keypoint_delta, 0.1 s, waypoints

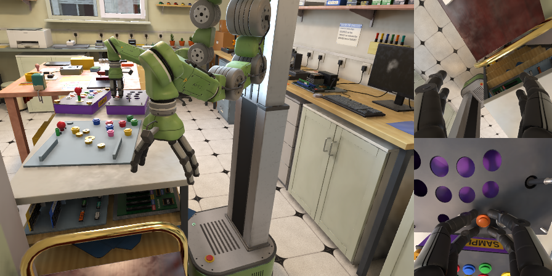R -469 425 1480, 0 100 0, 13 0 -99, 15, tips 19 -15 147, 18 16 147, -18 15 146, -18 -15 147. L -91 355 593, 0 100 0, -95 0 31, 126, tips 18 74 147, 18 -74 147, -18 -74 147, -18 74 147. Base. Camera 494, 1 41 91, 100 -3 0

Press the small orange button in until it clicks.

R498497500501500494500499503t500501500i500500500m500500500r500499500 L501500499499500501499501501 B501500500
